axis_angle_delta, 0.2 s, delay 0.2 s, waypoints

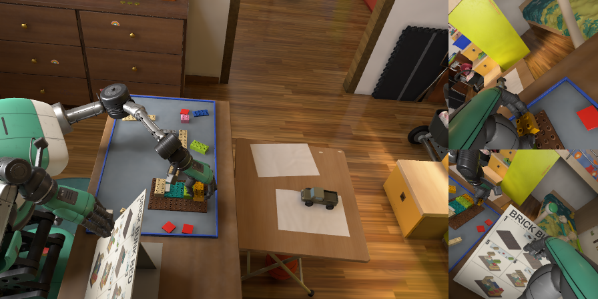R 423 -206 1033, 0 0 -100, 100 0 0, 96, tips 15 -12 123, 21 106 124, 4 106 125, -13 107 122, -28 104 102. L 702 40 843, -1 0 -100, -100 2 1, 27, tips 15 -25 124, 24 -67 126, 6 -67 125, -10 -43 56, -22 -42 51. Base. Camera 648 -717 1821, 10 70 -71, 99 -3 11

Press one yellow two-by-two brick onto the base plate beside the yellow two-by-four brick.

right position: 0.0 0.0 0.1
left position: 0.0 0.0 -0.2; gripper: 1.2; thumb: 0.1 -1.1 -0.2; index: -0.1 0.6 -0.1; middle: 0.0 0.5 -0.2; ring: 0.0 0.0 0.0; little: 0.1 0.0 0.0
base: 0.0 0.0 0.0
